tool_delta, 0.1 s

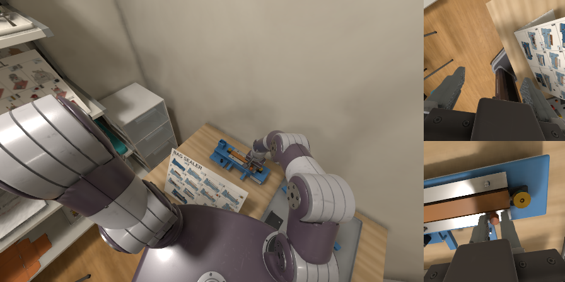R 234 813 420, 0 100 1, 77 0 -63, 23. L -349 514 242, 0 100 0, 96 0 27, 94. Base. Camera 905, 0 80 60, 100 0 0

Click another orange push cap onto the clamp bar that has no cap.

R501501493500500500507 L501501500500500500500 B500500500
